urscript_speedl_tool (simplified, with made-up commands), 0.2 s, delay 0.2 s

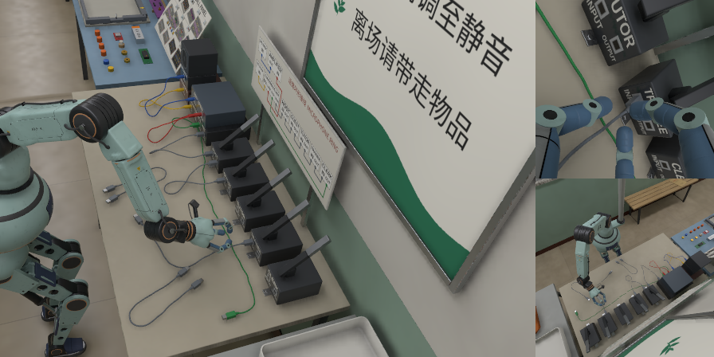R 38 1284 1086, 73 52 44, 67 -46 -58, 24, tips 0 -23 146, 12 7 143, -20 11 146. Base. Camera 1358, 9 69 72, 99 -13 0

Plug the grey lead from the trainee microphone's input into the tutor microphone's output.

speedl(in_tool([0.035, -0.168, -0.084, 0.96, 0.57, -0.70]), a=5)
rq_move(199)
set_thumb([0.000, 0.000, 0.000])
set_index([0.000, 0.000, 0.000])
set_middle([0.000, 0.000, 0.000])
set_base([0.000, 0.000, 0.00])
